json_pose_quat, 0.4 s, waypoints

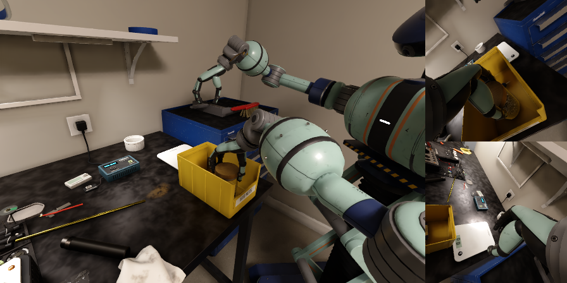R 598 -274 1114, 0 0 -100, 100 -1 0, 42, tips 15 19 124, 21 75 125, 4 75 125, -12 76 121. L 533 -28 946, 1 0 -100, -70 71 -1, 66, tips 15 -7 124, 21 -86 125, 4 -89 125, -12 -86 122. Camera 618 484 1286, -5 -91 -42, -100 5 3
{"right": {"position": [0.598, -0.274, 1.114], "rotation": [0.003, 0.709, 0.705, 0.000], "gripper": 0.042, "thumb": [0.015, 0.019, 0.124], "index": [0.021, 0.075, 0.125], "middle": [0.004, 0.075, 0.125], "ring": [-0.012, 0.076, 0.121]}, "left": {"position": [0.533, -0.028, 0.946], "rotation": [0.006, -0.381, 0.925, -0.005], "gripper": 0.066, "thumb": [0.015, -0.007, 0.124], "index": [0.021, -0.086, 0.125], "middle": [0.004, -0.089, 0.125], "ring": [-0.012, -0.086, 0.122]}}

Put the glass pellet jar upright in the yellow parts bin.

{"right": {"position": [0.599, -0.274, 1.114], "rotation": [0.002, 0.709, 0.705, -0.001]}, "left": {"position": [0.534, -0.028, 0.947], "gripper": 0.051, "thumb": [0.014, -0.028, 0.122], "index": [0.021, -0.077, 0.125], "middle": [0.004, -0.082, 0.124], "ring": [-0.011, -0.081, 0.122]}}
